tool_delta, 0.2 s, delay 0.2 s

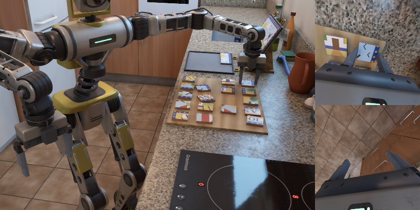R -275 512 654, 0 100 0, 72 0 69, 110. L 405 556 1281, 0 100 0, 98 0 -17, 55. Base. Camera 584, 1 47 88, 100 -1 0

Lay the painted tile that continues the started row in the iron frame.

L503497481500500500494
